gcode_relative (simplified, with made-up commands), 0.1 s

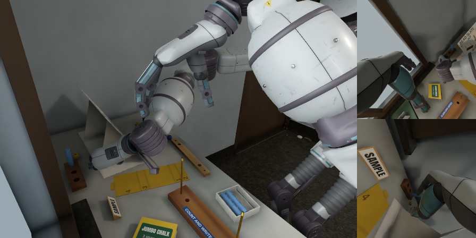R 976 -41 897, 19 -76 -62, 97 24 -1, 27, tips 21 25 153, 22 91 155, 9 54 92. L 771 206 1211, 0 0 -100, -100 0 0, 119, tips 22 14 152, 30 -130 154, 6 -130 154. Base. Camera 874 630 1400, -21 -86 -46, -97 23 2

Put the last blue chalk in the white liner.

T1 G91 G1 X20.9 Y-11.4 Z0.4 A-4.6 B-1.6 C2.4 S27.9
